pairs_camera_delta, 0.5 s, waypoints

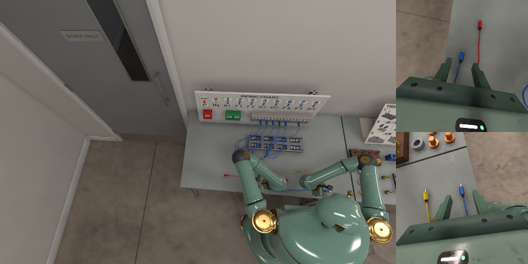R 768 350 1383, 75 34 57, -11 91 -40, 48. L 329 329 1436, -59 21 78, 18 -91 37, 48. Base. Camera 1520, -8 -40 -91

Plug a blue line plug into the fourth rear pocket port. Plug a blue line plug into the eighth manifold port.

R: position x=+5 y=-1 z=+4 rotation rx=+0.1 ry=-0.1 rz=-0.4 | L: position x=-5 y=+1 z=+3 | base forward=+0 left=+0 turn_left=+0.0
